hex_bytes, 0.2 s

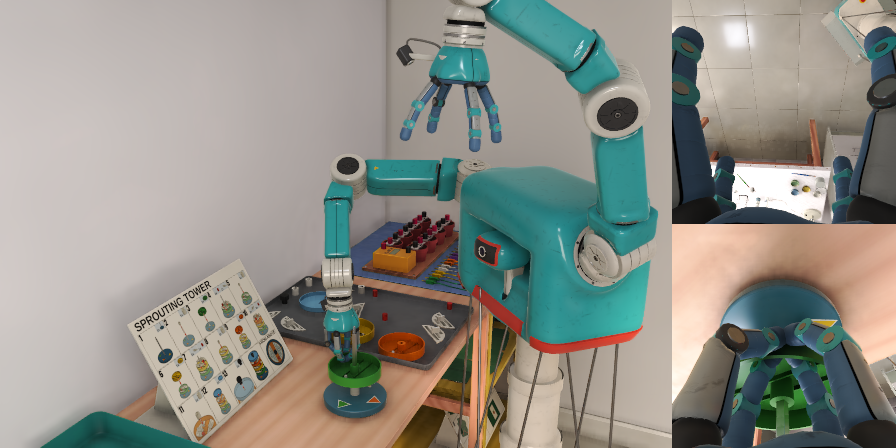R 4 829 1493, 5 100 -7, 94 -7 -33, 0, tips 0 -6 121, 8 0 122, 0 6 122, -6 0 122. L 167 200 1017, -9 100 -3, -28 0 96, 126, tips 0 73 123, 73 0 123, 0 -73 123, -73 0 123. Base. Camera 916, -1 31 95, 100 2 0

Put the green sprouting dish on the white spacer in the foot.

8107DF8FD8117FF7E2FFF80080080D8008007F3800800800800800800800800800800800800000800800800800800800800800800800800800800800800
